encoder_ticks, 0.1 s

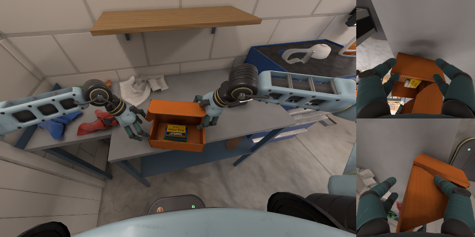R joints 102 62 -97 131 -97 68 64, 432 -133 137, 33 27 -91, -93 -9 -36, 73, tips 18 -46 131, 19 44 132, -19 51 130, -19 -47 131. L joints 94 56 -99 115 -77 64 60, 426 113 82, -1 -40 -92, 100 7 -4, 75, tips 19 46 131, 19 -46 131, -19 -43 131, -19 46 131. Torso joints 642. Base. Head -6 52. Camera 128 -8 515, 61 -6 -79, -10 -99 0
3204,2755,950,3542,948,2817,2773,73,18,-46,131,19,44,132,-19,51,130,-19,-47,131,3120,2680,917,3360,1172,2777,2731,75,19,46,131,19,-46,131,-19,-43,131,-19,46,131,642,0,0,2048,1980,2640

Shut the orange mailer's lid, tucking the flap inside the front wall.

3213,2761,962,3538,966,2825,2761,90,18,-52,131,19,56,131,-19,61,129,-19,-52,131,3120,2680,914,3362,1165,2774,2737,76,19,45,131,19,-45,131,-19,-42,131,-19,46,131,642,0,0,2048,1980,2639
